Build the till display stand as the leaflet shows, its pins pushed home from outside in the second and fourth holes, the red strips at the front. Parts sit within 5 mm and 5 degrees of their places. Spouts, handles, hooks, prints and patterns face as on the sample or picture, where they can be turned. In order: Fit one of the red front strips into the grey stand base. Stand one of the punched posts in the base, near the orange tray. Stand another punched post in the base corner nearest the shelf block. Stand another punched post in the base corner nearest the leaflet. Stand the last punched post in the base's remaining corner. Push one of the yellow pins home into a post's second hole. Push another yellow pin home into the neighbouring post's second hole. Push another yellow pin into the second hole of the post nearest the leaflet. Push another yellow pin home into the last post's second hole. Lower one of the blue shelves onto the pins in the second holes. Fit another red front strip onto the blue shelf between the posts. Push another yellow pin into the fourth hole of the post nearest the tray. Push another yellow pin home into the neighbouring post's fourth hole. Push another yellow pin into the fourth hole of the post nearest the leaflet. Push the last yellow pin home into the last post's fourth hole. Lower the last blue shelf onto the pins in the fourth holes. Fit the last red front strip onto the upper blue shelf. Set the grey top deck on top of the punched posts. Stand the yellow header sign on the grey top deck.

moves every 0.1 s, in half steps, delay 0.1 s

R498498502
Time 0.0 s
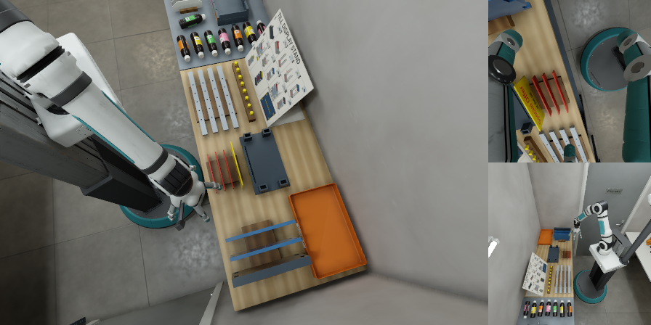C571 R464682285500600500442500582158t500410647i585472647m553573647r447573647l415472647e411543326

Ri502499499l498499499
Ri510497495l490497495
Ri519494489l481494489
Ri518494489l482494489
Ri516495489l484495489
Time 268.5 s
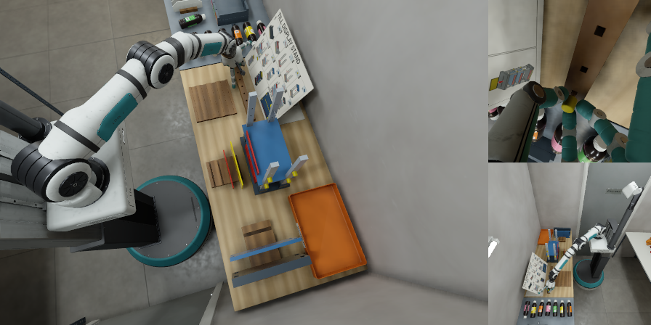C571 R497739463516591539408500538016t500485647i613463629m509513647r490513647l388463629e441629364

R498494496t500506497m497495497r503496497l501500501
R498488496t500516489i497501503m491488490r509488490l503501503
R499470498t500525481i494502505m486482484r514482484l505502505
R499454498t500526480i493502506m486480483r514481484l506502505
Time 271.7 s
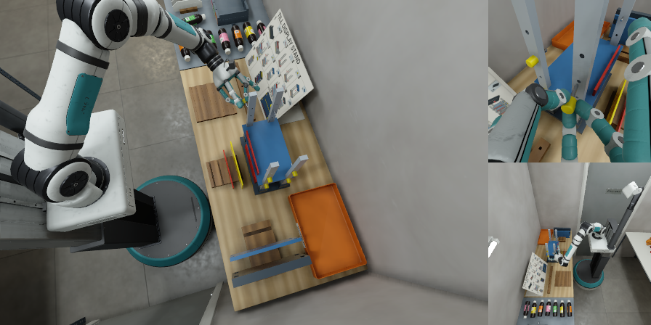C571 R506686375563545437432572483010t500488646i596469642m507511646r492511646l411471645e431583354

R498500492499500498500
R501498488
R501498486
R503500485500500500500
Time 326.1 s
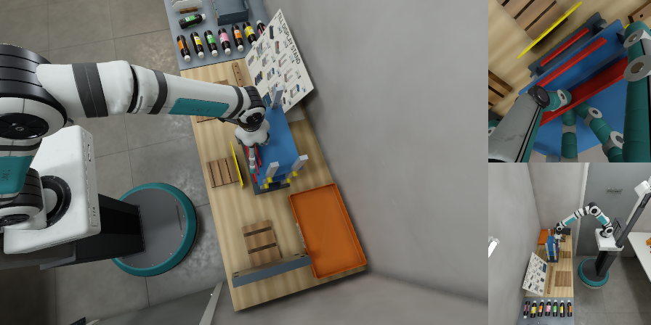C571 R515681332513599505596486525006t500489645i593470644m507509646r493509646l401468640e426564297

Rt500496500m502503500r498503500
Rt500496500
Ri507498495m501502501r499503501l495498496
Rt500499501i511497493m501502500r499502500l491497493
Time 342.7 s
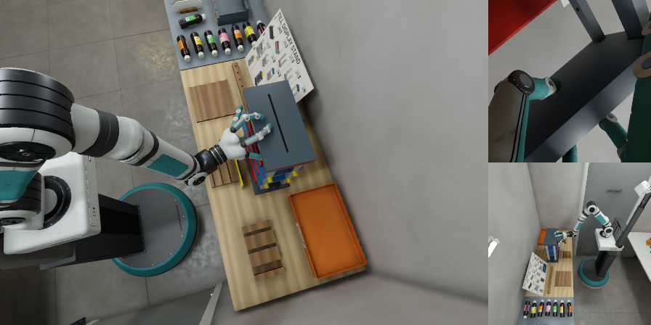C571 R519658334581497558498400499044t500470647i611464631m518524646r482525647l387463629e430565288

R445496491492510511500i500500499
R445496491491516514500
R449502489491516516500
R453516489491514518500t500502500m499499500r501498500
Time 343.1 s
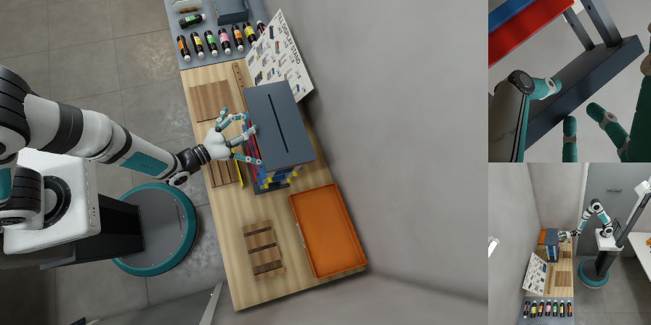C571 R507658332583509555507400505044t500470647i612464630m518524646r482525647l387463629e420557288

R467550493487510527500t500505500i501500500m497496500r503495500
R480584497484506538500t500508500m495493500r505493500
R490604498481504546500t500505500m494492500r504494500
R496612497481506553500t500505500m497496500r503495500
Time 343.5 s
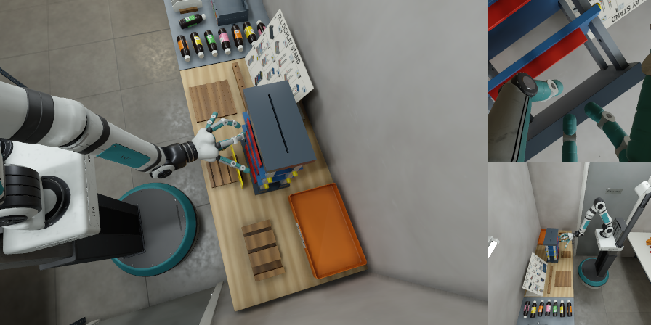C571 R500669331583530546528405513035t500475647i614463628m515521647r485521647l387463629e415554290

R496614497478510557500t500505500m497496500r503496500
R494610497478510557500t500507497i499500501m497495497r504495497l501501501
R492604493478512557500t500501500i499500500m499499500r501499500l500501500
R494594489475512556500t500502499m498498499r502498499
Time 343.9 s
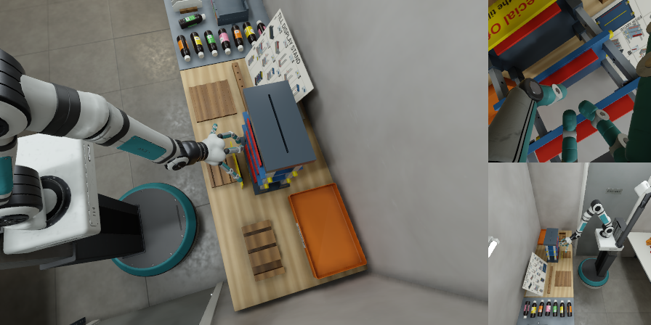C571 R498695331566567534563426523021t500482646i613463629m511515646r489515646l388463630e420559294

R494578489475512552500t500507497i498501502m496494497r504494497l503501503
R493562490476512549500t500499500i503499497m500499500r500499500l500499499
R502552492478508543500t500497502i503499497m502502501r498502501
R517548489481506533500i504499496m502503502r498503502
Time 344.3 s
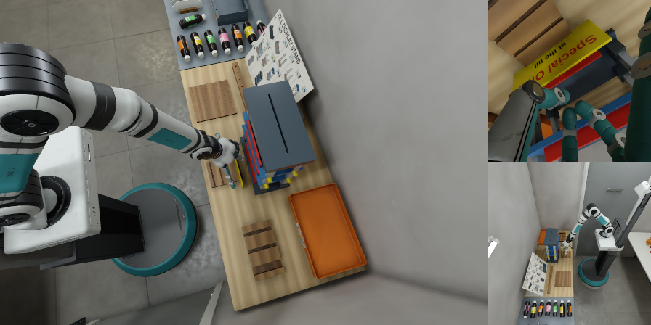C571 R497714329536592515588461526012t500486644i609465633m508511644r492511644l388464630e428567299

R515532490488506520500r499502501l496499496
Rl496499496
hold
hold
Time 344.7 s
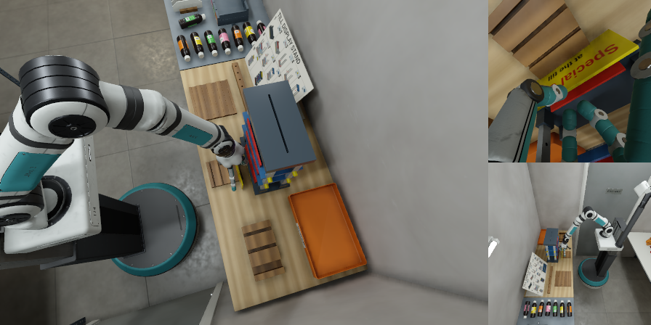C571 R499721327521598505594478526020t500482647i610465632m511514646r490514646l390464632e434574302

R500506500
R503516501
R503526501502498499500
R501532502
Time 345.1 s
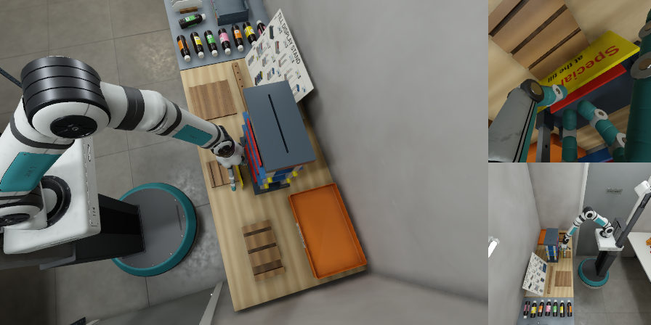C571 R499723327521598505594478526020t500482647i610465632m511514646r490514646l391464632e435575302

R499536498
R499534498t500502500m499499500r501499500
R499522498t500505500m497497500r503496500
R499510498500500500500t500505500
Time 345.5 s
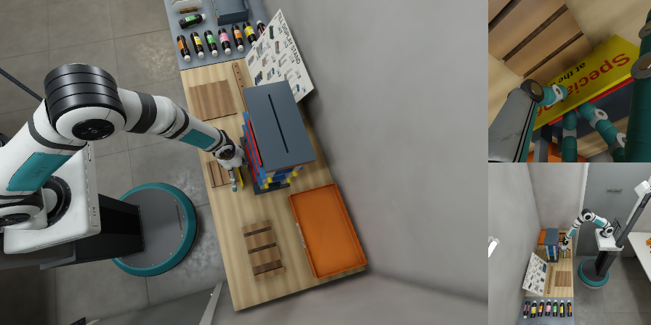C571 R499730328521598506594478526019t500482647i610465632m510514646r490514646l391464632e439581304

Rt500505500m497496500r503496500
Rt500505500m498496500r503496500
Rt500505500m497496500r503496500
Rt500506500m497496500r503496500
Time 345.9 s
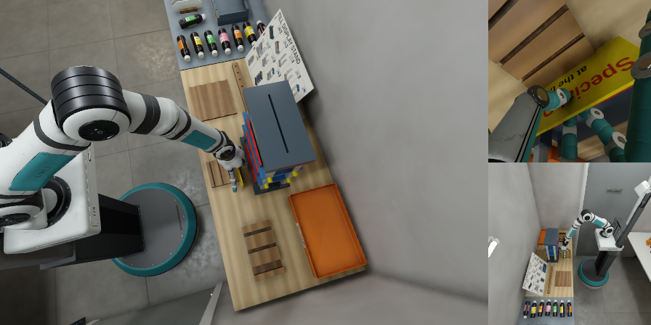C571 R500732328521598506594478526008t500488647i610465632m508510647r493510647l391464632e440582304

Rt500500499m496495499r501499499
R498492496t500511493i502499498m494492494r507491493l498499498
R496474497t500521485i499500501m488485487r512484487l501500500
R499456498t500528478i496501503m485480481r516479481l503501503
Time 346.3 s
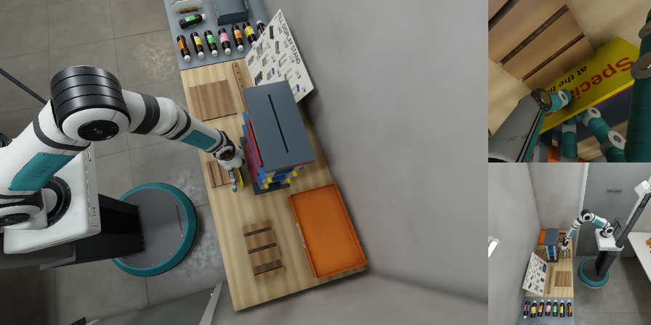C571 R499731328521598506594478526004t500490647i610465632m506508648r493508647l391464633e439582304

R499456498t500527479i494502505l505502504
R498468496i494502505l504502503
R499484498t500526480i494502505l504502503
Ri496501503l506502504
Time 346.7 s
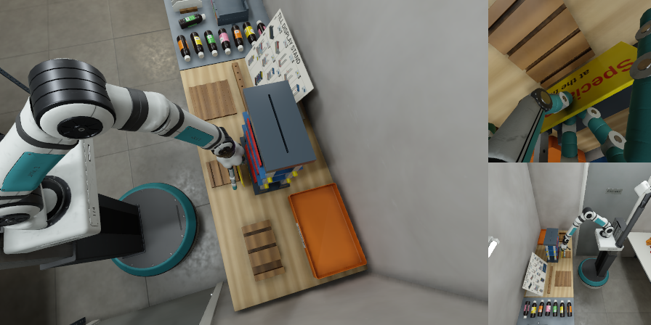C571 R499724328521597506594478526001t500492646i604466637m506507646r494507646l397466637e436576302

hold
Rm486482483l505501503
R496494497l504501502
R491474500503500501500
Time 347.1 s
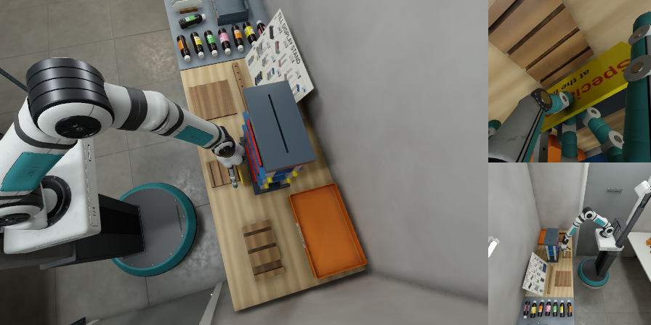C571 R499723328521598506594478526001t500492646i601467640m506507646r494507646l402468641e436576302

R485448501503502501500i499500501l504501502
R485420501507504496500l504501502
R486402499510504493500
R491394496512502489500m486482484l503501501
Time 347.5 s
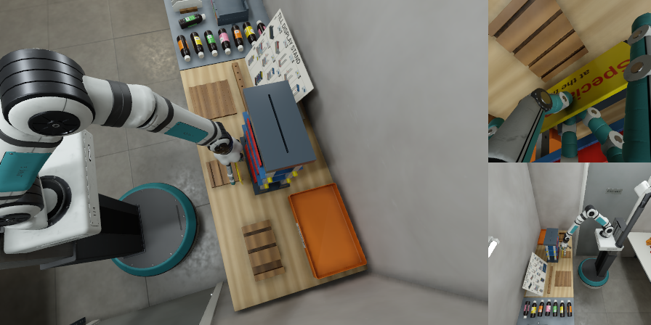C571 R497713329522597508594476524001t500492646i599467640m506507646r494507646l407470643e430568300

R494394494514500488500
R496394493513500486500l502501501
R498394492511500483500
R494394492509500479500
